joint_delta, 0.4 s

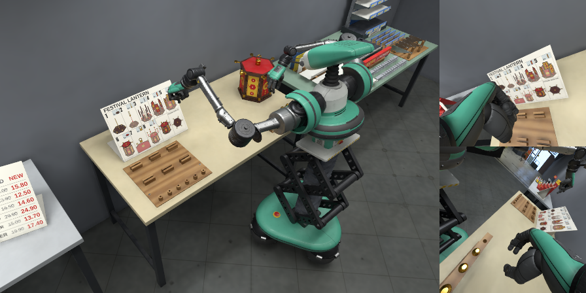R joints 114 48 -100 117 120 -55 -34, 390 -23 218, 0 0 -100, -8 100 0, 29, tips 15 25 124, 24 69 125, 6 69 125, -10 40 66, -21 39 59. L joints 113 87 -80 91 74 -81 28, 495 552 329, 1 0 -100, -90 -44 -1, 0, tips 21 -44 80, 17 -46 124, 6 -44 74, -10 -40 67, -22 -39 60. Torso joints 222. Base. Camera -646 1263 1323, 55 -47 -69, -63 -77 3

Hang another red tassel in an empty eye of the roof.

R443516511563515470371499t500500500i500500500m500499500r500500500l500500500 L499500499500500502500500t500500500i500499500m500500500r500500500l500500500 T501 B500500500
